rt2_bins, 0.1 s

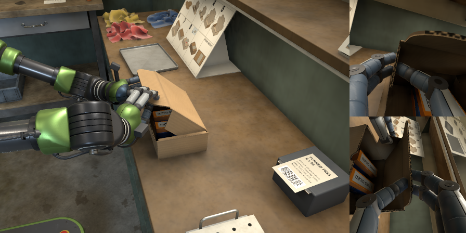R 529 -71 164, 61 79 -4, 4 2 100, 0, tips 0 -7 144, 12 10 147, -12 5 145. L 575 73 114, 99 -9 6, -10 -99 13, 0, tips 0 -12 137, 12 -25 147, -12 -28 146. Base. Camera 436 -660 554, 20 78 -60, 97 -25 0

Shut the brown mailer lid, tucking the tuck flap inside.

0 128 128 126 129 116 129 255 128 128 128 128 128 128 128 128 128 128 128 128 128 128 128 255 128 128 128 128 128 128 128 128 128 128 128 128
